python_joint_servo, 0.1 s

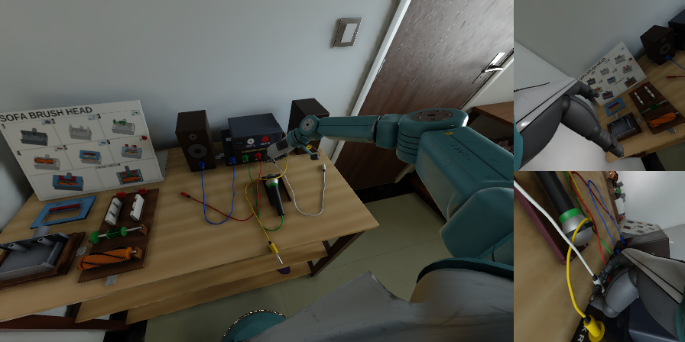R joints 89 51 -104 71 132 -34 -98, 620 -299 33, 43 -6 -90, 14 99 0, 2, tips 18 35 106, 19 57 108, 7 45 63. L joints 102 73 -39 114 88 -109 36, 418 379 418, 0 0 -100, -100 0 0, 96, tips 15 12 123, 21 -106 124, 4 -106 125. Torso joints 257. Base. Head -23 47. Camera 162 -31 531, 63 -27 -73, -39 -92 0
right.servo_j([1.548, 0.884, -1.822, 1.232, 2.303, -0.588, -1.714])
right.gripper.move(0.002)
right.move_thumb(0.018, 0.035, 0.106)
right.move_index(0.019, 0.057, 0.108)
right.move_middle(0.007, 0.045, 0.063)
left.servo_j([1.776, 1.279, -0.684, 1.982, 1.531, -1.905, 0.620])
left.gripper.move(0.096)
left.move_thumb(0.015, 0.012, 0.123)
left.move_index(0.021, -0.106, 0.124)
left.move_middle(0.004, -0.106, 0.125)
torso.move(0.257)
base.move(0.000, 0.000, 0.000)
head.move(-0.405, 0.821)

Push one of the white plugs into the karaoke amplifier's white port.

right.servo_j([1.544, 0.879, -1.816, 1.218, 2.306, -0.595, -1.721])
right.gripper.move(0.000)
right.move_thumb(0.018, 0.039, 0.104)
right.move_index(0.019, 0.054, 0.106)
head.move(-0.402, 0.820)
